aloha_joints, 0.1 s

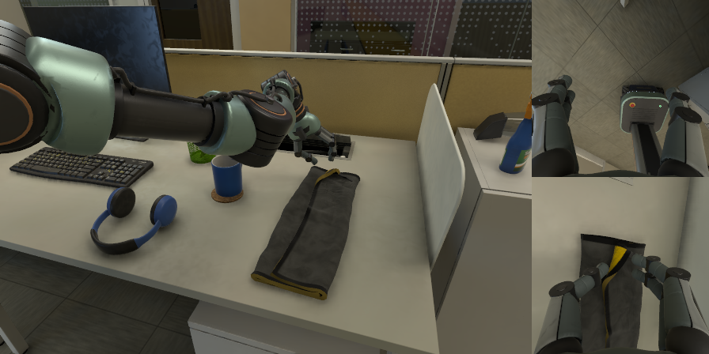R joints 13 65 55 32 -79 101, 358 -829 833, -13 -49 -86, -58 -66 47, 32, tips 0 -25 145, 12 24 147, -12 24 147. L joints 25 0 81 0 -106 90, 544 237 738, 0 0 -100, 0 -100 0, 126, tips 0 75 145, 12 -74 147, -12 -74 147. Torso joints 643. Camera -318 -329 1272, 77 -37 -52, -45 -89 -3
[0.432, 0.000, 1.420, -0.002, -1.852, 1.570, 1.00, 0.000, 0.075, 0.145, 0.012, -0.074, 0.147, -0.012, -0.074, 0.147, 0.233, 1.128, 0.964, 0.554, -1.386, 1.756, 0.25, 0.000, -0.025, 0.145, 0.012, 0.024, 0.147, -0.012, 0.024, 0.147, 0.643]

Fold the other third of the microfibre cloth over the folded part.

[0.432, -0.001, 1.420, -0.002, -1.853, 1.570, 1.00, 0.000, 0.075, 0.145, 0.012, -0.074, 0.147, -0.012, -0.074, 0.147, 0.235, 1.150, 0.995, 0.572, -1.427, 1.761, 0.26, 0.000, -0.025, 0.145, 0.012, 0.024, 0.147, -0.012, 0.024, 0.147, 0.643]
